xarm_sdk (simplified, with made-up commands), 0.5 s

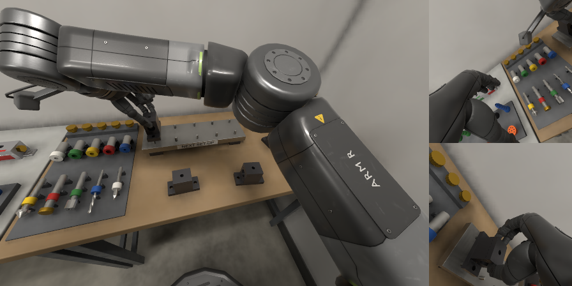R 579 61 106, 0 -46 -89, 100 0 0, 38, tips 15 19 124, 24 73 125, 6 73 126, -10 43 56, -22 42 51. L 387 325 212, 0 0 -100, -100 0 0, 96, tips 15 12 123, 21 -106 124, 4 -106 125, -13 -107 122, -28 -104 102. Base. Head -15 31. Camera 220 -20 359, 66 -22 -72, -24 -97 7
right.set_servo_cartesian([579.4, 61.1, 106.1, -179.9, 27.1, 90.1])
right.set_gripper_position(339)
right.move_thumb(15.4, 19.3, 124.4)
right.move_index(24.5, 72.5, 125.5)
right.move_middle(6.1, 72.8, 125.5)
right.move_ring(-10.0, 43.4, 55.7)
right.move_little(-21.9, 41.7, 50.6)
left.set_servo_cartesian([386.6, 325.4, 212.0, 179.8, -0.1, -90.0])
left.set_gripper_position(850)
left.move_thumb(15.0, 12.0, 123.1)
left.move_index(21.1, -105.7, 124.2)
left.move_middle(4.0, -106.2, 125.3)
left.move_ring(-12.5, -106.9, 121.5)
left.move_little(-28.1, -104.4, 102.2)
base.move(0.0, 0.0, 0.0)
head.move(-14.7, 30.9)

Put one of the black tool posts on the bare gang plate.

right.set_servo_cartesian([580.4, 63.7, 100.5, -180.5, 24.7, 89.6])
right.set_gripper_position(206)
right.move_thumb(16.4, 46.4, 117.4)
right.move_index(22.5, 59.1, 122.4)
right.move_middle(5.3, 59.7, 121.4)
right.move_ring(-10.1, 43.7, 55.5)
right.move_little(-21.2, 41.1, 51.1)
left.set_servo_cartesian([386.5, 325.4, 212.0, 179.8, -0.1, -90.0])
base.move(0.0, 0.1, 0.0)
